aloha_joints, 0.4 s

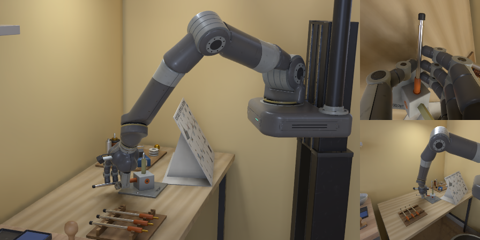R joints -41 65 -39 105 5 16 76, 629 -51 51, 23 -48 -84, 35 -77 54, 3, tips 0 -17 175, 30 10 178, 0 10 178, -30 10 178. Torso joints 788. Base. Camera 544 1618 656, -8 -97 -22, -100 8 2
[-0.716, 1.137, -0.674, 1.831, 0.079, 0.286, 1.319, 0.02, 0.000, -0.017, 0.175, 0.030, 0.010, 0.178, 0.000, 0.010, 0.178, -0.030, 0.010, 0.178, 0.788, 0.000, 0.000, 0.000]

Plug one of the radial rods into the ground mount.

[-0.705, 1.135, -0.668, 1.814, 0.072, 0.304, 1.307, 0.00, 0.000, 0.010, 0.161, 0.030, -0.004, 0.171, 0.000, -0.004, 0.171, -0.030, -0.005, 0.171, 0.788, 0.000, 0.000, 0.000]
